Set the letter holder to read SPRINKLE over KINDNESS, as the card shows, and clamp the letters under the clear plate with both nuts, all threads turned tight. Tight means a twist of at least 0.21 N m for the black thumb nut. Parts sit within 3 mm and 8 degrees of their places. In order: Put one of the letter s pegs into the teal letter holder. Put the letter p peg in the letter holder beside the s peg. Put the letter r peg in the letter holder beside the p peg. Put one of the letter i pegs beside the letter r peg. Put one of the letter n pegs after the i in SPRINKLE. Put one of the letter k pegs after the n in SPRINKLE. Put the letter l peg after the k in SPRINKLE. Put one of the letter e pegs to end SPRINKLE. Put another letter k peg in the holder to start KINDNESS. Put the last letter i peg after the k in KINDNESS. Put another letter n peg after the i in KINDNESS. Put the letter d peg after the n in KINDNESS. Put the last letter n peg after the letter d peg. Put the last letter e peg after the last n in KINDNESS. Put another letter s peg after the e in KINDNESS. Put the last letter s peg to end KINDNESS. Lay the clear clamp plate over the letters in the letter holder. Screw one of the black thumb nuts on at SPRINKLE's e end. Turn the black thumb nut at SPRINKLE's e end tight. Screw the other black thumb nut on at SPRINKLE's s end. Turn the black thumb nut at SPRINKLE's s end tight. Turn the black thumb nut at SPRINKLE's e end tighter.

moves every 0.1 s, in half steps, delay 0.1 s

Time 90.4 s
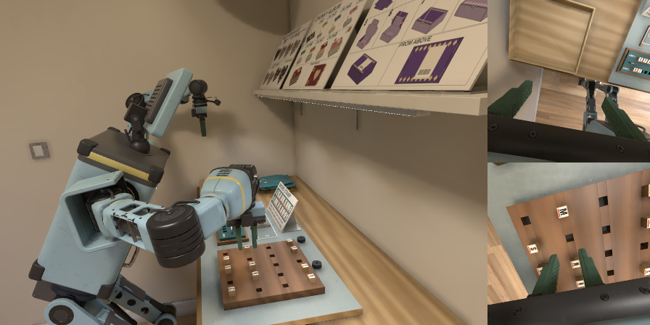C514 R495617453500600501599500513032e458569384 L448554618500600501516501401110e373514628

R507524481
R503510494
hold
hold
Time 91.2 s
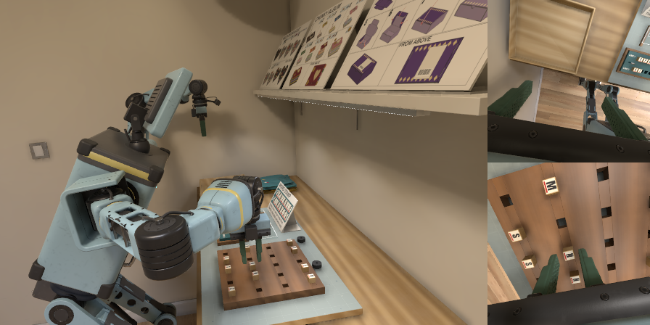C514 R496624449500600500599500513032e457571383 L448554618500600501516501401110e373515628

R500520500
R500510500
R500502500500498500500
R500500500
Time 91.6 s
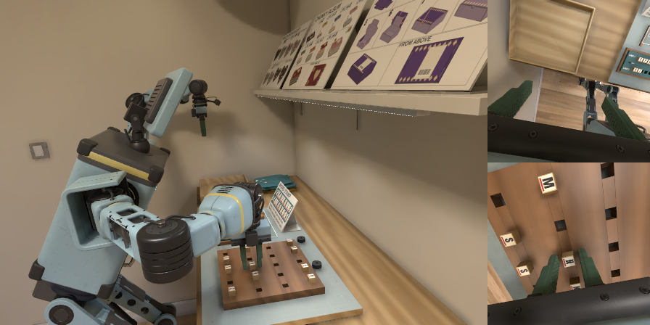C514 R496627449500600500599500514032e457573383 L448554618500600501516501401110e373514628

R500500500500500500468
hold
hold
hold
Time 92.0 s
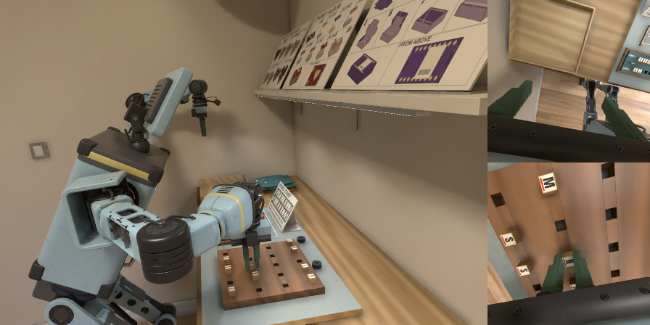C514 R496627449500600500599500514016e457573383 L448554618500600501516501401110e373514628

R500494500
R500484500
R500468500
R500452500
